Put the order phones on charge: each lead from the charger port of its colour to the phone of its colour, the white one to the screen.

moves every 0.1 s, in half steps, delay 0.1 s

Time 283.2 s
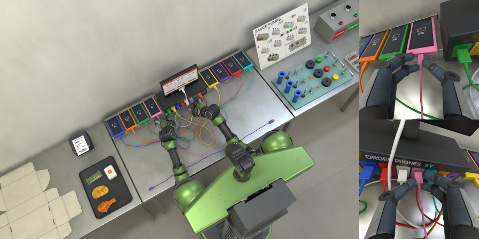C564 R479947496474551582583469546011t500486647i512518646m488510644e556949397 L423947468442550565582537544009t500514646i512482646m488494641e466949351

hold
R484502512
R480502513
hold
hold
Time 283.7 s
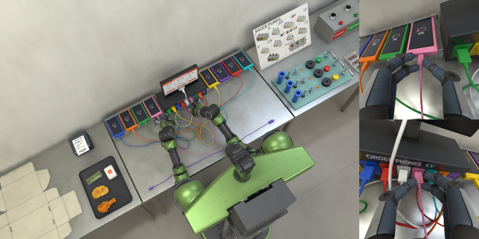C564 R479947496474551582583468546011t500487646i512518646m488511644e556949397 L423947468442550565582537544009t500514646i512482646m488494641e466948351

hold
R492502506t500495499i500498500m500505503 L496502505t500493498m500514492
R500500500t500494499m500506504 L500502500t500499500m500501500
R502500501t500493499m500507504 L502500499t500502500i500498500m500499500
R501496498m500508504 L501498496t500503500i500497500m500497500
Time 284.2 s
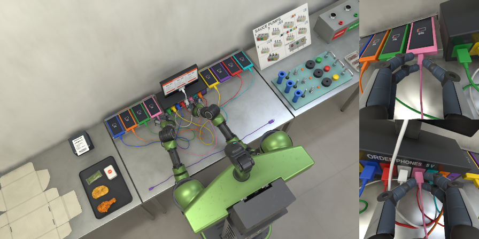C564 R478947496474551582583468546012t500485645i512517646m488512645e556949397 L423947468442550565582537544010t500515646i512482646m488494642e467949350

R505480491m500506502 L506480487500500500500i500499500
R514462479500502500500t500494501 L510460472500498500500i500502500
R542460468500514500500t500495501m500505501 L514442444501488498500m500500501
R573472460500526500500t500500501m500499499 L515436417502474499500t500502500i500502500m500498502
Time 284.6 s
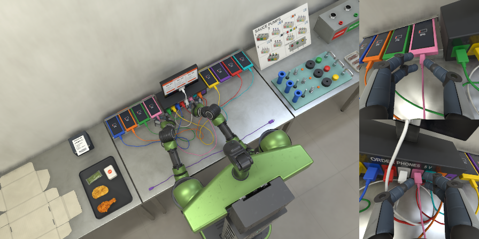C564 R480944494474551582583469546020t500480645i512516646m488519648e556949396 L424944465442550564581537545015t500518646i512481646m488491642e467949349

R595488458501538502500t500503501m500497499 L513438396502464501500t500502499m500495503
R603494458501542502500 L511446387502458501500m500493503
R605500461501544502500t500502500 L509458388500456500500m500493503
R604500463500544500500 L504470391500454500500
